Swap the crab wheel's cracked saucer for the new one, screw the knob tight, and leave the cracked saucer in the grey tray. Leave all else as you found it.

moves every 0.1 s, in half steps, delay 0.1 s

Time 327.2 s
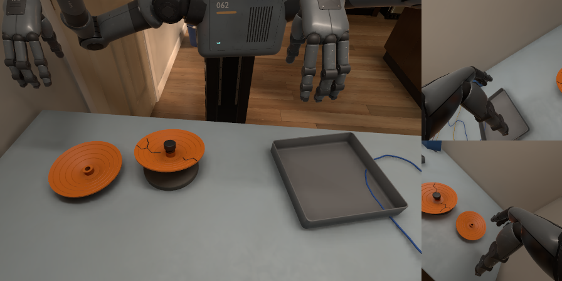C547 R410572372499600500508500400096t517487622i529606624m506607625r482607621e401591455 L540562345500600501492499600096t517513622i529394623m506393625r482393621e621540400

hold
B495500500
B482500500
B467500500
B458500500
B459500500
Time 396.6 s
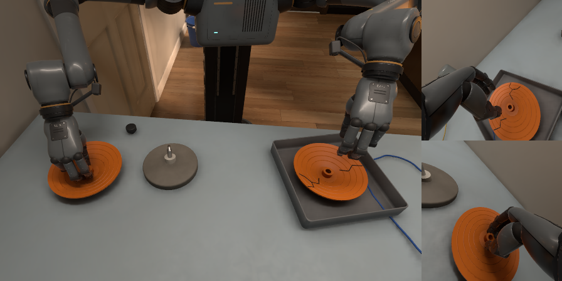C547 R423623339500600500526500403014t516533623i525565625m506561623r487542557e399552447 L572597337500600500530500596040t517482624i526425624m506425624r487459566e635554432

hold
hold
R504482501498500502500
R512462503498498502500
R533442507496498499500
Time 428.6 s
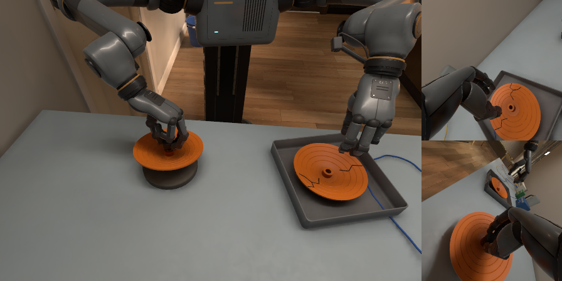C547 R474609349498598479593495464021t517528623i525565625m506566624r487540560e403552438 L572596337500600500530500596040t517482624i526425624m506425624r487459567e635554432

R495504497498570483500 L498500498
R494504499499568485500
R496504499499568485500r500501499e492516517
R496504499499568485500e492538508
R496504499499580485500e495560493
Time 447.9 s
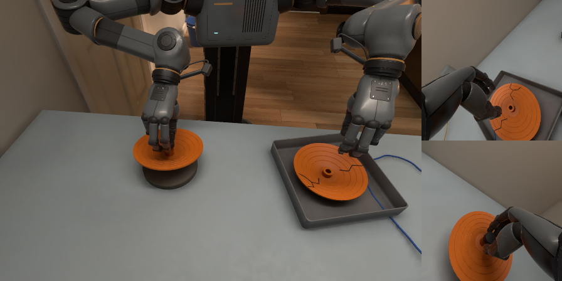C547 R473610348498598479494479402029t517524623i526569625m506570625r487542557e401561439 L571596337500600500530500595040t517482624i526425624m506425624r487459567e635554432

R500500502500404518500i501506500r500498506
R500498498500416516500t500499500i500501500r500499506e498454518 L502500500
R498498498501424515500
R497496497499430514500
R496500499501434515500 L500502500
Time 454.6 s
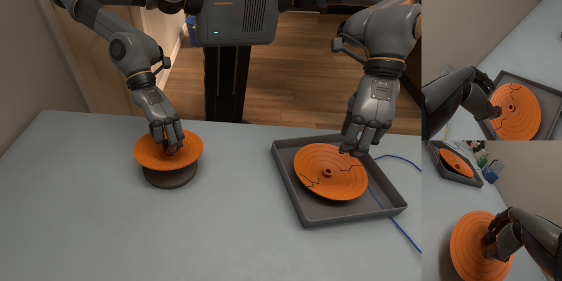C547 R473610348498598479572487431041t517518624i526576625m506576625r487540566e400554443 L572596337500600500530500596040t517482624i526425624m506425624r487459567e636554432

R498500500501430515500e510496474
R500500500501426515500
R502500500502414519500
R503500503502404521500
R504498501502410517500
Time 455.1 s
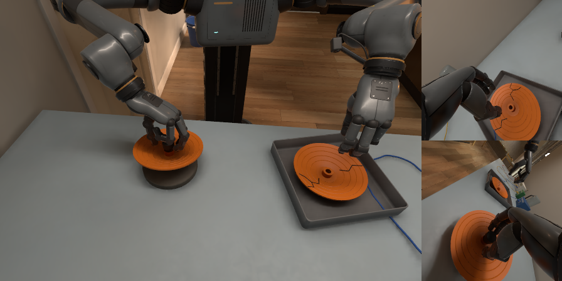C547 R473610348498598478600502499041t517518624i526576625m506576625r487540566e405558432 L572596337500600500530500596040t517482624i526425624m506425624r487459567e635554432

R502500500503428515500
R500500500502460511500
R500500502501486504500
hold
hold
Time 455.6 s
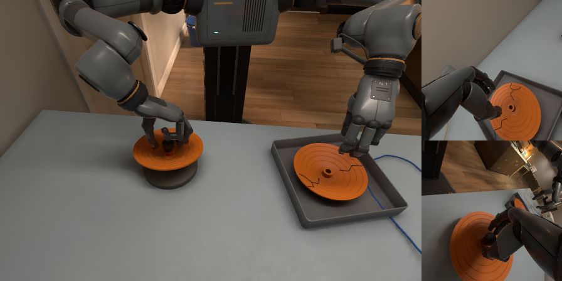C547 R473610349499598479594508533041t517518624i526576625m506576625r487540566e410561424 L572596337500600500530500596040t517482624i526425624m506425624r487459567e635554432

R500500500500502500500t500503500i500498500m500497500
R500498500500504500500t500509500i499492500m500491500
R500498502498506500500t500512500i499488500m500488500
R500500502498506500500t500512500i499488500m500488500
R500500500500506498500t500503499i500499500m500498499
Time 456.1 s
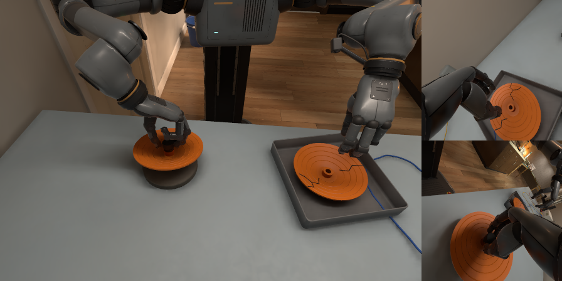C547 R473609349498598479595508529023t516527624i525566625m506567626r487540566e409561425 L572596337500600500530500596040t517482624i526425624m506425624r487459567e635554432

R498500500500510498500t502519493i500493497m500491495r500500498
R498502500499520496500t505536484i499485494m500484491r500500497
R498500500500532492500t506541479i498480492m500479489e484484527
R500500500500544490500r500500497
R500502500498548489500t507541479i498478491m500476489r500500497
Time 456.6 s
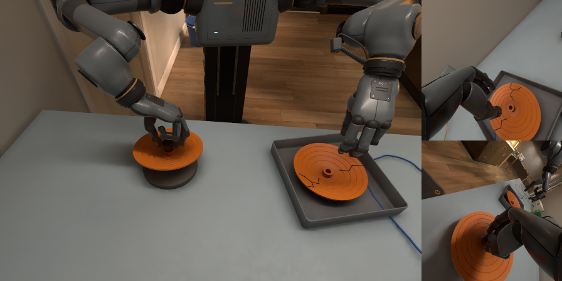C547 R473610349499598479600503506020t515530623i525566624m506567624r487540563e406558430 L572596337500600500530500595040t517482624i526425624m506425624r487459567e635553432

R500502498498538491500t508541479r500500497
R499502496499526494500r500500497
R499502496501522496500
R500502498500498500500t511541478i498479492r500501497
hold
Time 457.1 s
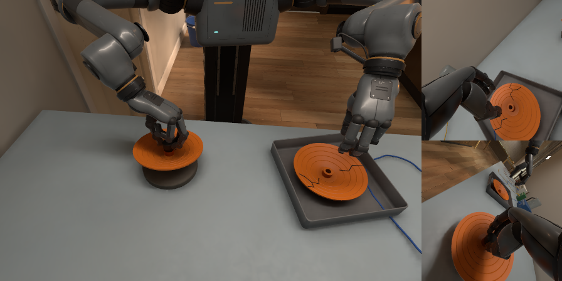C547 R473610349499598479599498486019t513530623i525564624m506567624r487541559e404556435 L572596337500600500530500596040t517482624i526425624m506425624r487459567e635553432

hold
Rr500501499
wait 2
R501508496
R501512496
R499514496500508500500
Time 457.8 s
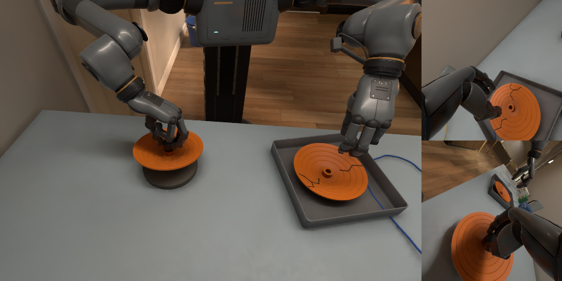C547 R473610349500598479599498488019t514530623i525564624m506567624r487542557e404557434 L572596337500600500530500596040t517482624i526425624m506425624r487459567e635553432

R499514496500516498500
R499514496501518496500
R499514496503518497500t512542478r500501500
R499514496503514497500
hold
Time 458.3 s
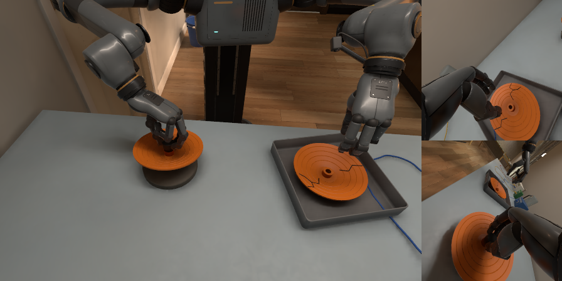C547 R474610349499598478597495476019t514530623i525564624m506567624r486543557e403555437 L572596338500600500530500596040t517482624i526425624m506425624r487459567e635553432

hold
R499514496502506500500
R499512496502512498500
R499512496500514498500
R499512496500512498500
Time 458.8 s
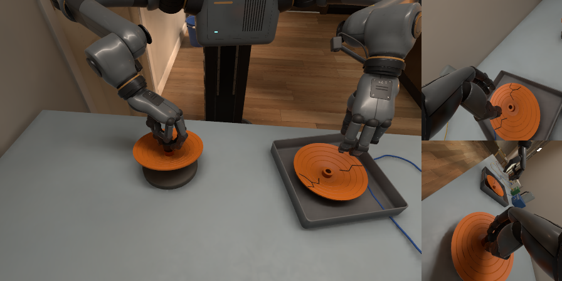C547 R474610349499598478595494469019t515530623i525564624m506567624r486543557e402555438 L572596338500600500530500596040t517482624i526425624m506425624r487459567e635553432

R499512496502508498500
hold
hold
R497514495500508498500t513542478
R497514495500514498500
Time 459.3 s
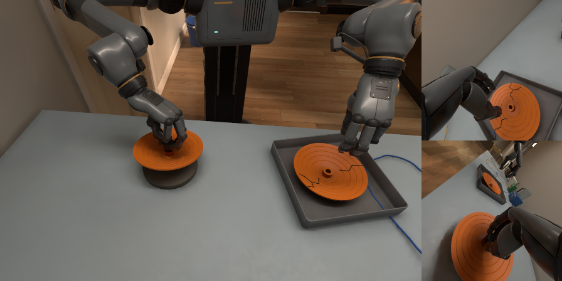C547 R474610349500598478593493465019t515529623i525564624m506566624r486543557e402554439 L572596337500600500530500596040t517482624i526425624m506425624r487459567e635553432

R497514495502512498500
R497512495
hold
hold
R499508496501490504500t506524492i499490497m500487495
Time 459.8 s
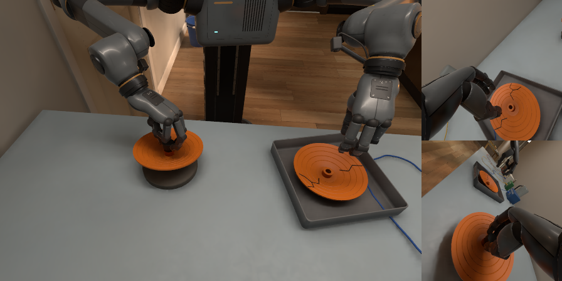C547 R474610349500598478591492460019t516529623i525563624m506567624r486543557e402554440 L572596337500600500530500596040t517482624i526425624m506425624r487459567e635553432

R500504498503480507500t499500500i500499500m500499500
R500502498503484505500t500499500i500501500m500501500
Rt500499500i500502500m500502500
Rt500500499i500502500m500502500
R500500500t500499499i500503500m500503500
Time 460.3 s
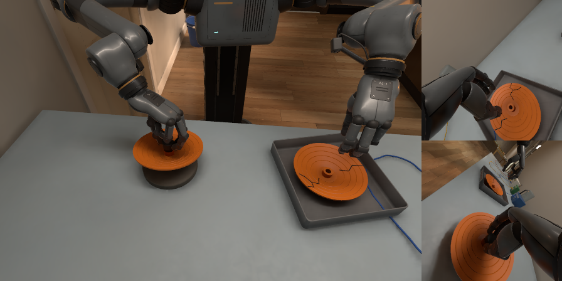C547 R474610349499598479595495470025t516526623i525566624m506569624r486543557e402555437 L572596337500600500530500596040t517482624i526425624m506425624r487459567e635553432

R502490502t500491500i501510500m500509500r500499504
R501474504t501484500i501515500m500513500r500499505
R500460508t501489501i501511501m500509500r500499505
R500456510i500504500m500503500r500499505
R501464515502506500500r500499504
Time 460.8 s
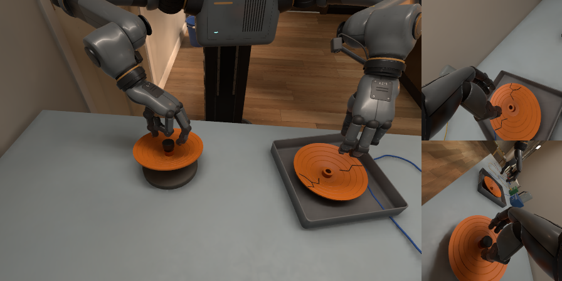C547 R474603351499598479595495470051t517513624i527580625m506581624r487541563e402552439 L572596337500600500530500596040t517482624i526425624m506425624r487459567e635553432

R500472518504512499500t500501500r500499504
R498470526507518497500i500501500
R496460536509524496500
R496454544511530496500
R498450547513532497500
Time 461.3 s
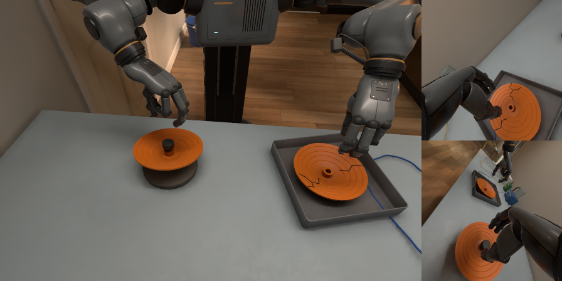C547 R473593359498599486588495452050t517513624i527580624m506580625r487540567e401545448 L572596337500600500530500596040t517482624i526425624m506425624r487459567e635553432

R498448547513534497500
R498448547513534495500
R499454543513530495500
R498460536511526496500
R498472526509518498500
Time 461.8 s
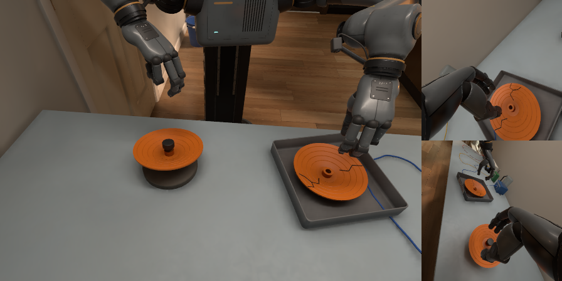C547 R473580371499600498570499428050t517513624i527580624m506580625r487540567e401536460 L572596337500600500530500596040t517482624i526425624m506425624r487459567e635553432

R498482516506512499500
R500490508
hold
hold
hold
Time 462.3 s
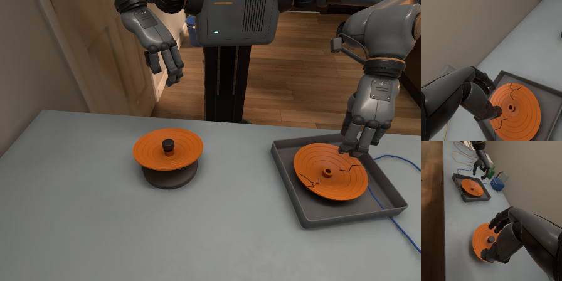C547 R473578374499600500566501425050t517513624i527580624m506580625r487540567e402535462 L572596337500600500530500596040t517482624i526425624m506425624r487459567e635553432

hold
hold
hold
hold
hold
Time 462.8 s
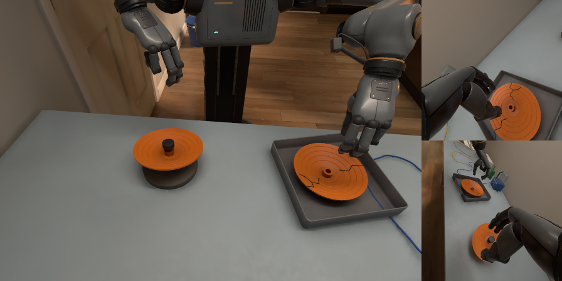C547 R473578374499600500566501425050t517513624i527580624m506580625r487540567e402535462 L572596337500600500530500596040t517482624i526425624m506425624r487459567e635553432

hold
hold
hold
hold
hold
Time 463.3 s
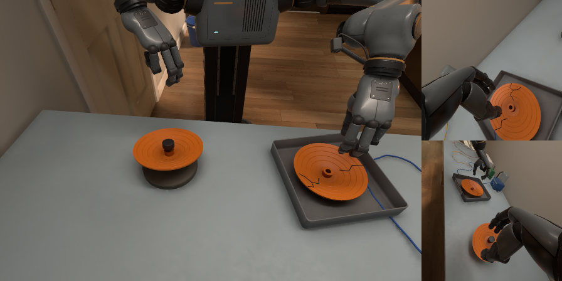C547 R473578374499600500566501425050t517513624i527580624m506580625r487540567e402535461 L572596337500600500530500596040t517482624i526425624m506425624r487459567e635553432

done
